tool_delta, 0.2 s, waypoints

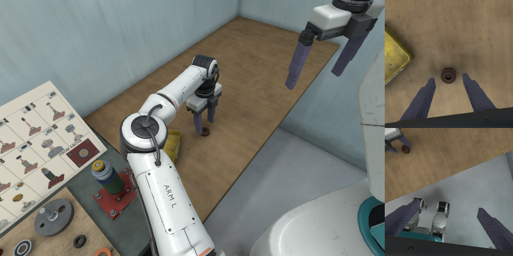R 290 342 428, 0 100 0, 95 0 32, 128. L 13 610 503, 0 100 0, 66 0 75, 60. Base. Camera 658, -4 78 63, 100 6 0

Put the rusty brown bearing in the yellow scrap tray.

L499499506 B500500500
